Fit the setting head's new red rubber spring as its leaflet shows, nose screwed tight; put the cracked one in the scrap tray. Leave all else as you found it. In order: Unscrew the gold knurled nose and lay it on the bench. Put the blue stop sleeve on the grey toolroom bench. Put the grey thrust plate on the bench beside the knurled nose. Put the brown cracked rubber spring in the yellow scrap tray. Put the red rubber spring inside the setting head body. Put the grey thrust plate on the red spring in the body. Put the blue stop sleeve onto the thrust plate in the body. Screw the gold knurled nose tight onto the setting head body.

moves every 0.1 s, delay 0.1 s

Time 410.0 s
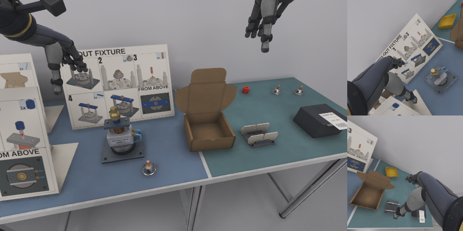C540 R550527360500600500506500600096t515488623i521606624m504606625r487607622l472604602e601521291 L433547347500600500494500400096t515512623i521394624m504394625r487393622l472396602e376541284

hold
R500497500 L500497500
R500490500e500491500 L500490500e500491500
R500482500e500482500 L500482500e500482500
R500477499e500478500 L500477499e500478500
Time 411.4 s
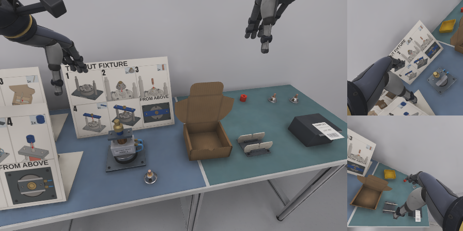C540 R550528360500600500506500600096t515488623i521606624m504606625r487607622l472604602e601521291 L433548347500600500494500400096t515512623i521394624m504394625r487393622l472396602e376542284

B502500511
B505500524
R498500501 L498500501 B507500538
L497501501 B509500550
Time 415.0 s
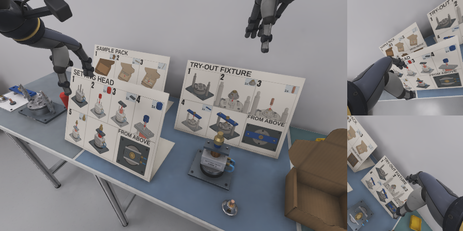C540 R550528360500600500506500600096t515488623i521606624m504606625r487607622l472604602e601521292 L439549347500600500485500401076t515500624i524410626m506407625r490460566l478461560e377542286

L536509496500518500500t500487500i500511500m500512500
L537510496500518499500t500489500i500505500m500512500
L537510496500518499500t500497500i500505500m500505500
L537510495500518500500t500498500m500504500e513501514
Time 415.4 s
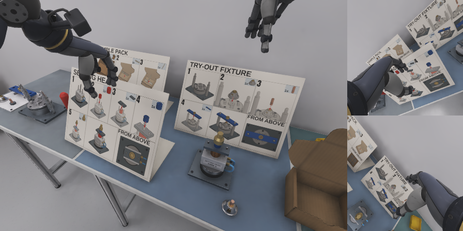C540 R550528360500600500506500600096t515488623i521606624m504606625r487607622l472604602e601521291 L456554345500600500456500410044t515482624i524423626m506424625r490460566l479461560e383545294

L537510495500519500500t500501500
L537510496500519499500t501487498i499507499m500507498r500499499l500499499
L537510496500518499500t500498500i500501500m500501500r501500500l500499500
L537510496500518500500t500488498i499506499m500506499r500500499l500500499
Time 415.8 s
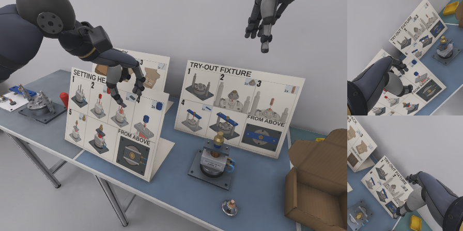C540 R550528360500600500506500600096t515488623i521606624m504606625r487607622l472604602e601521292 L471558343500600500435500424039t515481624i524427626m506426625r490460566l479461559e388546299

L537510496500518500500t499505501i500497500m501497501r500500501l500500501
L537510496500518499500
L536510495500519499500
L536510495500519500500m500499500
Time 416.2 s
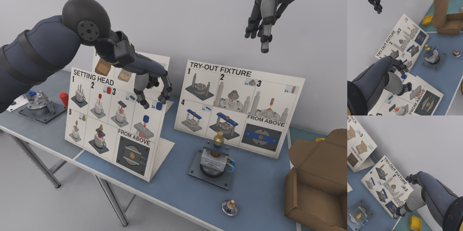C540 R550528360500600500506500600096t515488623i521606624m504606625r487607622l472604602e601521291 L487562342500600500417500445035t515478624i523428625m506427625r490460566l478461560e398548307

L537509496500518500500
L537510496500518500500e528504513
L537510495500518499500
L537509496501518499500
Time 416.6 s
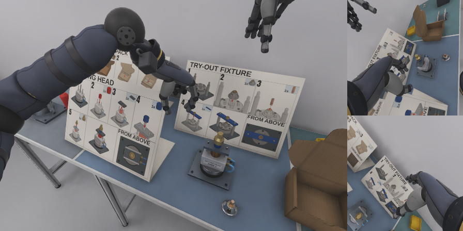C540 R550528360500600500506500600096t515488623i521606624m504606625r487607622l472604602e601521291 L503567340499600499404499471039t515480624i523426625m507426625r490460566l478461560e411551313

L537510496500518500500
L537510496500518500500
L536510495500518499500
L533509496500517499500
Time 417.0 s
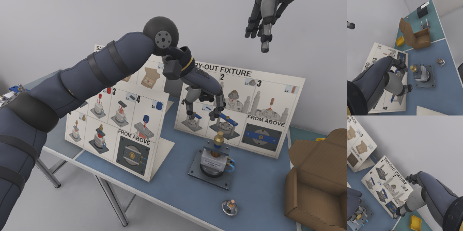C540 R550528360500600500506500600096t515488623i521606624m504606625r487607622l472604602e601521291 L520571338500600499400500498039t515480624i523426625m507426625r490460566l478461560e427553318

L529509496501515500500
L518514497501509500500
L508517499500504500500
L501511500
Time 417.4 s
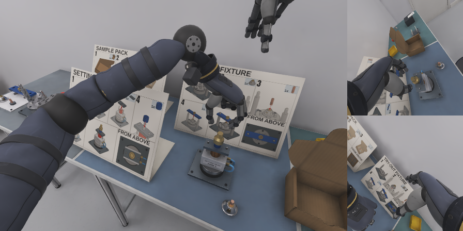C540 R550528360500600500506500600096t515488623i521606624m504606625r487607622l472604602e601521292 L532577337500600500402500520039t515480624i523426625m507426625r490460566l478461560e440557320

hold
L499500500
hold
L500502500
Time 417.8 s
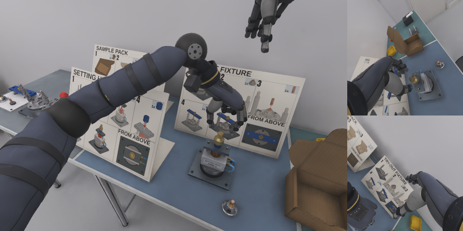C540 R550528360500600500506500600096t515488623i521606624m504606625r487607622l472604602e601521291 L532579337500600500402500520039t515480624i523426625m507426625r490460566l478461560e440558319

L500508499e497501500
L500515498
L500521498
L500524499t500498500
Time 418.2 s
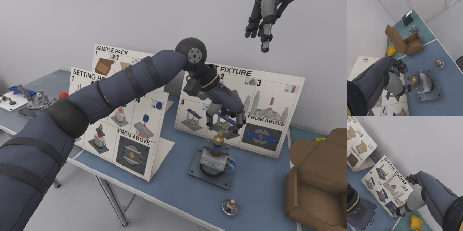C540 R550527360500600500506500600096t515488623i521606624m504606625r487607622l472604602e601521291 L532583336500600500402500520039t515480624i523426625m507426625r490460566l478461560e439560319

L500520500t501494499i500502500m500502500r500500499l501500499
L500514500t500499500i500499500m499500500r500501500l501500500
L500507500t500494499i500502500m500503500r500500499l501500499
Lt500501500i501500500m500501500r500500501
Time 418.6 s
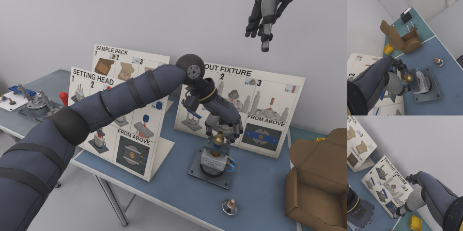C540 R550527360500600500506500600096t515488623i521606624m504606625r487607622l472604602e601521291 L532590336500600500402500520034t515477624i523427625m506427625r490460566l479461560e438564319

Lt500495499i500503499m500503499r500500499l500500499
Lt500497500i500504500m500504500r500500501l500501500
hold
Lt500503501i500503501m500504501l500500501
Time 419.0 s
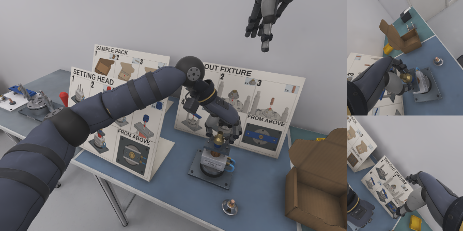C540 R550527360500600500506500600096t515488623i521606624m504606625r487607622l472604602e601521291 L532591336500600500402500520029t515475624i523430625m506431625r490460566l479461559e438564319

Li500504500m500504500
Li500504500m500505500
Li500505500m500505500
Li500504500m500505500
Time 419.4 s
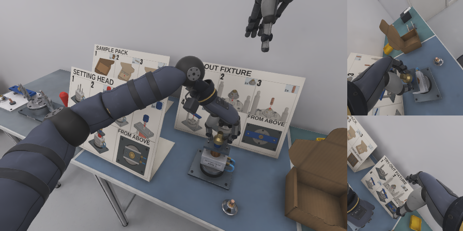C540 R550527360500600500506500600096t515488623i521606624m504606625r487607622l472604602e601521291 L533591336500600500402500520027t515477625i523434625m506435625r490460567l479461560e438564319

Li500502500m500499500
Lt500494499i500501499m500502499r500500499l500500499
Lt501488498i499503499m500504498r500500497l500500497
Lt501484496i499506498m500507497l501500497
Li499507498m500507497r500500497
Lt501486497i499508498m500508497r500500497l501499497
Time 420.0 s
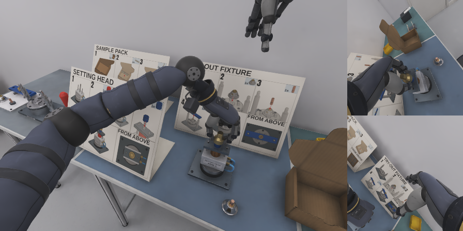C540 R550527360500600500506500600096t515488623i521606624m504606625r487607622l472604602e601521291 L533591336500600500402500520023t515474624i523436625m506436625r490460564l478461558e438564319

Lt501487497r500500497
Li499508498r500500497
Lm499508497r500500497l500500498
hold
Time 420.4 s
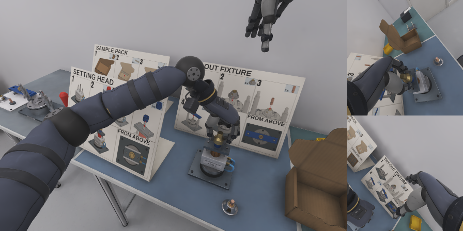C540 R550527360500600500506500600096t515488623i521606624m504606625r487607622l472604602e601521291 L532591336500600500402500520022t515474624i524436625m507437625r490460560l479460554e438564319

L499500499500497499500r500499497l500500498
L500500499500488499500
L500500500500477500500
L499500500500465501500r500499499l500499499
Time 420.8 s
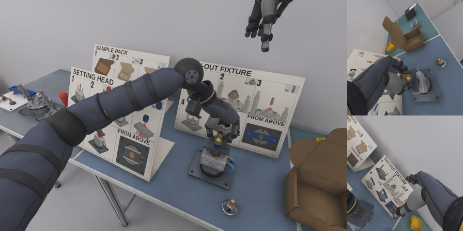C540 R550527360500600500506500600096t515488623i521606624m504606625r487607622l472604602e601521291 L533591336500600500400500502022t514474624i524437625m506437625r490459558l479460552e435564319

L499500500500456500500e491493500
L500500499500452500500
L500500499500451500500r499499499l500499499
L500500499500450500500
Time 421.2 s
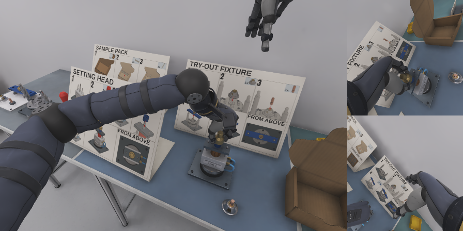C540 R550527360500600500506500600096t515488623i521606624m504606625r487607622l472604602e601521291 L532591336500600500416500445022t514474624i524437625m506437625r490458557l478459552e433561319

L500500499500450500500
L500500499500449501500
Re501500500 L501500499500449501500e543481499
L501500498500449501500e544460496
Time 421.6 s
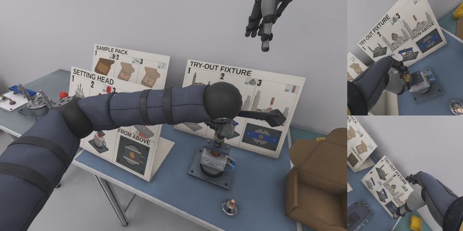C540 R550527360500600500506500600096t515488623i521606624m504606625r487607622l472604602e601521291 L532591336501600499477500403022t514474624i524437625m506437625r490458556l478458551e444557320

L501500498500449501500t504486497r500499499e543452492
L501500499500449501500e547454486
L501499499500449501500e545475485
L501499499499449501500e543492485
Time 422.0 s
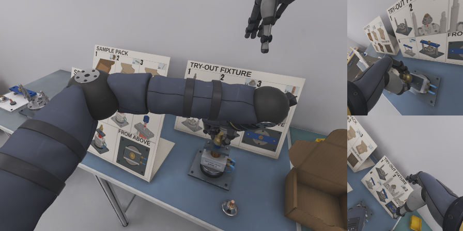C540 R550528360500600500506500600096t515488623i521606624m504606625r487607622l472604602e601521292 L532591336501600501551500414022t513474624i524437625m506437625r490457556l478458551e462540317

L501500499499450501500e540488482
L502500499500460501500e532485482
L502499499500473500500t504489497i499506498m500506497e521490487
L502499500499486500500t501496499i500502499m500503499
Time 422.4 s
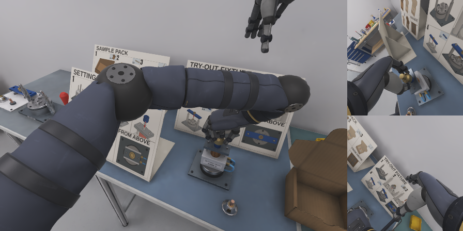C540 R550528360500600500506500600096t515488623i521606624m504606625r487607622l472604602e601521292 L532591336500600501593500462022t514473624i524437625m506437625r490457556l478458551e478535310

Lt500501500i500500499m500500499
Lt500503500i500498500m500499500
Lt500504500i500497500m500498500
L501500499t500504500i500496500m500497500
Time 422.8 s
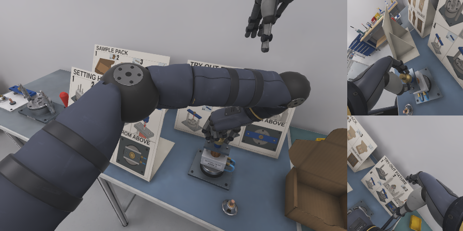C540 R550527360500600500506500600096t515488623i521606624m504606625r487607622l472604602e601521292 L532591336500600500595500470027t514476624i524434625m506434626r490457556l478458551e481534308

Lt501503500i500494500m500493499r500501502l500501501
Lm500493499r500502506l501502505
Lm500495500r500501504l500502504
L500500500500505500500m500499500r500501507l501502506
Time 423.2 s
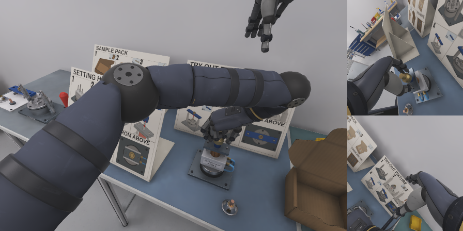C540 R550528360500600500506500600096t515488623i521606624m504606625r487607622l472604602e601521292 L532591336500600500595500469036t514479624i524428625m506427625r490459560l478460554e481534308

L500500499500516500500
L499499500500529499500r500501505l501501504e480497510
L499499500500541499500r500500502
L499500500500549500500e463499514
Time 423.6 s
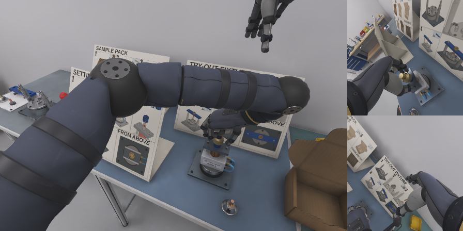C540 R550528360500600500506500600096t515488623i521606624m504606625r487607622l472604602e601521292 L532591336500600500581499441036t514479624i524428625m506427625r490460565l479461559e476533310

L499500500500553500500r500500501
L500500499500553500500e454509514
L500500499500552500500
L500500500500552500500
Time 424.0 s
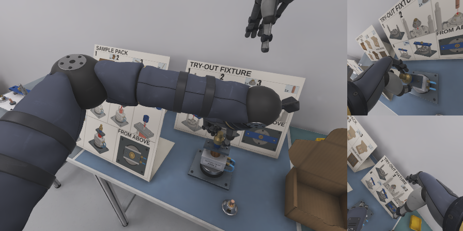C540 R550527360500600500506500600096t515488623i521606624m504606625r487607622l472604602e601521292 L533591336500600500515500401036t514479624i524428625m506427625r490460566l479461559e458534316

L499500500500553499500
L499500500500552499500
L499500500500550500500e463511500
L500500501499548500500
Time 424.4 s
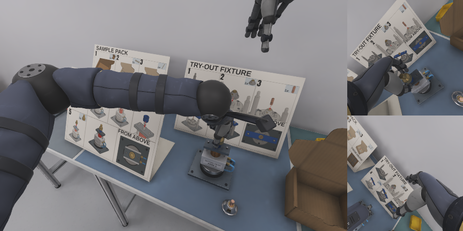C540 R550527360500600500506500600096t515488623i521606624m504606625r487607622l472604602e601521291 L533591336499600501433500426036t514479624i524428625m506427625r490460566l479461559e435539318

L500500501499545499500
L500500501499543499500
L500500501499542499500
Re500500501 L500501501499542500500e509519503
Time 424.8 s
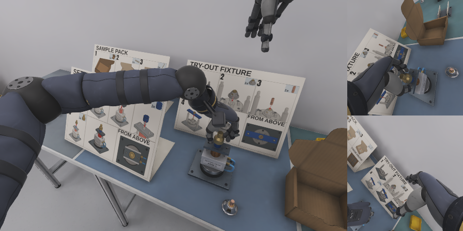C540 R550527360500600500506500600096t515488623i521606624m504606625r487607622l472604602e601521292 L532590336500600500403500475036t514479624i524428625m506427625r490460566l479461559e430545318

L501501500500543500500
L501500500500547500500e529514503
L500500500500550500500
L501499500500552500500
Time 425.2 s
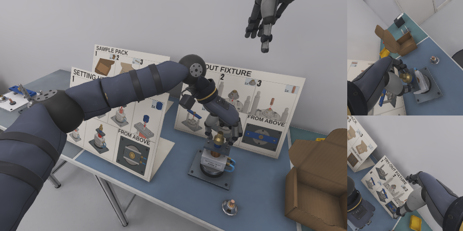C540 R550527360500600500506500600096t515488623i521606624m504606625r487607622l472604602e601521292 L532590336500600500413500550036t514479624i524428625m506427625r490460566l479461559e442554320

L501501499500553500500e555492496
Re501498499 L500501499500553500500e559476490
L500499500501551500500
L500498500501541501500
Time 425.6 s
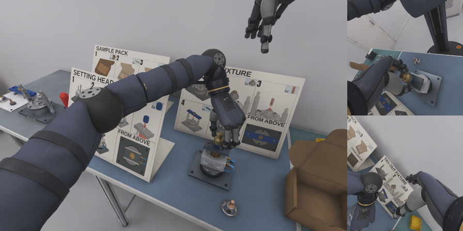C540 R550528360500600500506500600096t515488623i521606624m504606625r487607622l472604602e601521291 L532591336501600499465501594036t514479624i524428625m506427625r490460566l479461559e460550318

L500499500501529501500
L499500500501515501500
hold
hold
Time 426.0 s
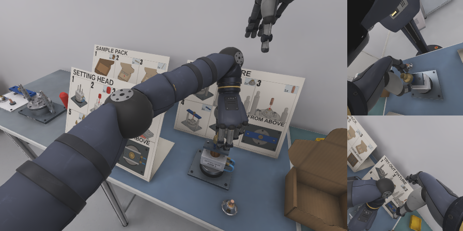C540 R550528360500600500506500600096t515488623i521606624m504606625r487607622l472604602e601521292 L533591336501600499501501600036t514479624i524428625m506427625r490460566l479461559e477548312

hold
Lt501495500i500504500m500504500
hold
Li500504500m501504500
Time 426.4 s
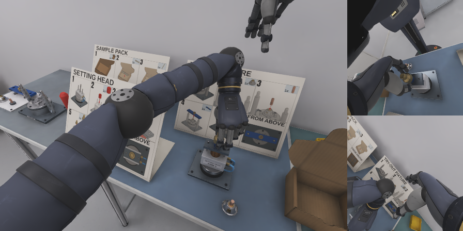C540 R550528360500600500506500600096t515488623i521606624m504606625r487607622l472604602e601521291 L533591336500600500501500600030t515476624i524431625m506430625r490460566l479461559e477548312

Lt500496500i500504500m501504500
Lt500501500i500504500m500504500
Li500504500m500504500
Li499500500m500504500
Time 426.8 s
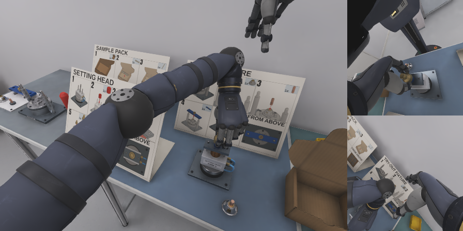C540 R550528360500600500506500600096t515488623i521606624m504606625r487607622l472604602e601521291 L533591336500600500501500600026t515475624i524434625m506434625r490460566l479461559e477548312

Lm500504500
Lt500499500i499501500m499500500
Lt500494499i500504499m500502499r500500499
Lt501491498i500505499m500503498r500500497l501500497
Lt500494499m500502499
L499500501500498500500t501493499m500503499r500500497
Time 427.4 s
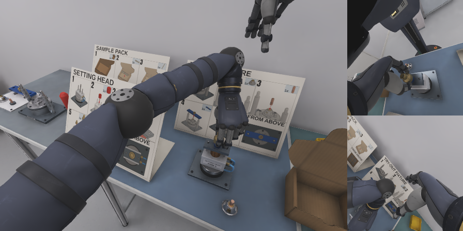C540 R550528360500600500506500600096t515488623i521606624m504606625r487607622l472604602e601521292 L533591336500600500501500600024t515475624i524435625m506436625r490460565l479461559e477548312

L499500500500488500500t501492499i499505499m500504499r500500497l501500497e486498508
L499500500500476500500i499506499
L499500501500462500500t501490498r500500497
L499500501500451500500t502489497i499507498m500505498r500500497l500500498e438503515
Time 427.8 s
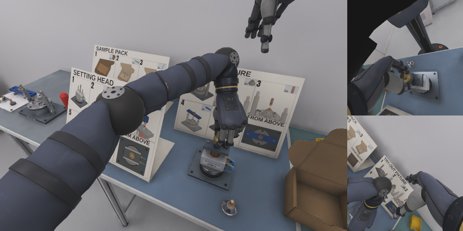C540 R550528360500600500506500600096t515488623i521606624m504606625r487607622l472604602e601521292 L532591336500600500475500597023t514474624i524435625m506436625r490460561l480461555e464549317

L499500500500447499500t502487497
L499500500500447499500t503488497i498508498m499506498r500499497l500499498
L500500500500448499500e448487500
L500500500500449499500l500499499
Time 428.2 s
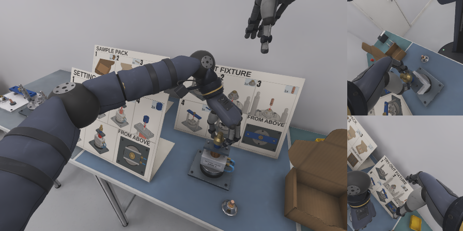C540 R550528360500600500506500600096t515488623i521606624m504606625r487607622l472604602e601521291 L533591336499600500420499560022t514473624i524436625m506436625r490460558l479461553e445549320

L500500499500453499500e471465493
L500500499500458499500r500499499l500499499
L500500499500461499500e495454488
L500500499500463499500
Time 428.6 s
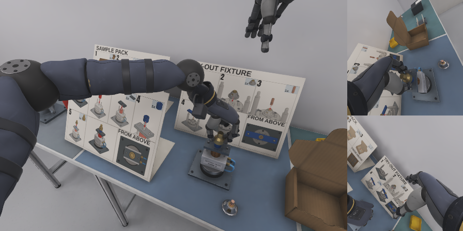C540 R550528360500600500506500600096t515488623i521606624m504606625r487607622l472604602e601521291 L533591336500600500400500494022t514474624i523436626m505437625r490459557l479460552e432534317

L500500499500465500500r499499499l500499500
L500500499500465500500e517469489
L500500499500463500500e516491497
L501500499500460500500e519502502
